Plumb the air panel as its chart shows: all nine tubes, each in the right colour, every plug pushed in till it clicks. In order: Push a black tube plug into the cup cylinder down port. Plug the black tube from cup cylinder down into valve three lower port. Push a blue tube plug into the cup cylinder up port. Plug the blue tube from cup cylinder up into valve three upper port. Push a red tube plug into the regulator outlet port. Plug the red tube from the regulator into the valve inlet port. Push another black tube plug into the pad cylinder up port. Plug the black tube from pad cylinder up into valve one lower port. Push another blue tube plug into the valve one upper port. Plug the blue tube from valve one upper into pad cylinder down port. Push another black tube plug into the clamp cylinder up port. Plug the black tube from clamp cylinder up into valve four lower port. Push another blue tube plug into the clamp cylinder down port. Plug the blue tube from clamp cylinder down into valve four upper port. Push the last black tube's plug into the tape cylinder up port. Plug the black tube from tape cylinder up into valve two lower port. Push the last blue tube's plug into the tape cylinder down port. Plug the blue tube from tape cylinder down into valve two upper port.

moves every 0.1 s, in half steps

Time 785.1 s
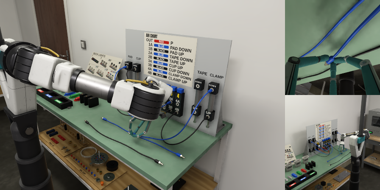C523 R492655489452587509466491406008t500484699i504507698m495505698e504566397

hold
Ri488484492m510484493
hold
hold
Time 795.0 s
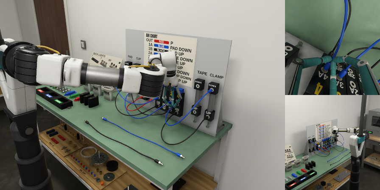C523 R547633529516597517426500567000t500491699i504504699m498504700e507561429

hold
Rt500538481i457473470m543473469
Rt500521491i476484486m523484485
Rt500500499i501498498m498499497
Rt500493500i510504500m488504499
Rt500492501i511504501m486504500
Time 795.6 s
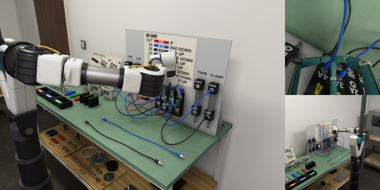C523 R547633530516597518426500567006t500488699i508505699m495505698e507561429

Rt500494501i510504501m486504502
Rt500498500i503501500
Rt500501500m497501501
R492486494t500496500i502502500m493503500
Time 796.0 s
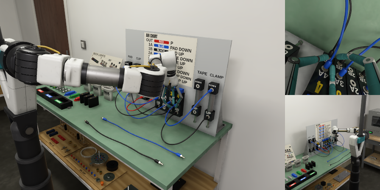C523 R548632530516597518426500567023t500483699i516509699m484509700e507561429

R484468484t500496500m493503500
R468452466500504498500m494503500
R447450443500514498500m498501500
R437462427502526496500m503499500
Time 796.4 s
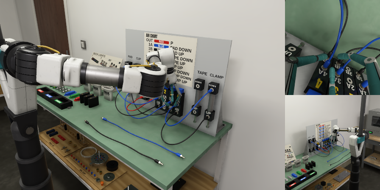C523 R544627525518597518428500569032t500479700i518511700m478512700e508559423

R441480419502536494500
R451498417504544492500m503499500
R459510419504546492500
R465516418504548492500
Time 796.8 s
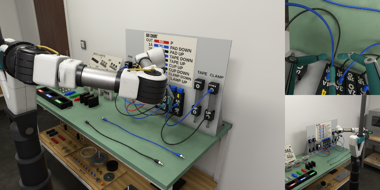C523 R536625512526595515445501584030t500479700i518511700m481511699e507560409

R467518418504548492500e489504436
R469520418502548492500e489502442
R469520418502548492500
R471522420502548492500
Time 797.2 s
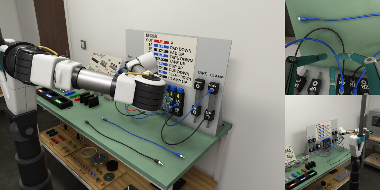C523 R532629497533594509470501595030t500479700i518511700m481511699e505561400

R471520420504550492500
R471520420504550492500
R471520420504548490500
R471520420502548490500
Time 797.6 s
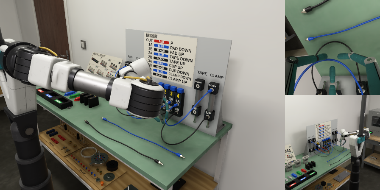C523 R528632485539592502495500600030t500479700i518511700m481511699e503562392

R471522420502548490500
R471522420504548492500
R473522420504548492500
R473522420504548492500
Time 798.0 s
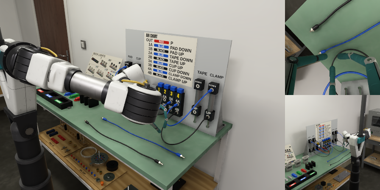C523 R524636470543590492525497597030t500479700i518511700m481511699e501563385

R475524420502550492500
R479534422502548492500
R485546424502548490500
R491560434502538492500e488498472
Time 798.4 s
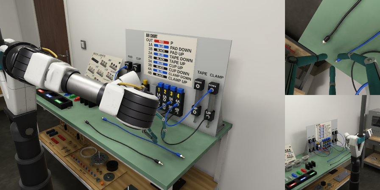C523 R521641457544588482548494587030t500479700i518511700m481511699e498564380

R501568452502526494500e490504480
R508558470
hold
hold
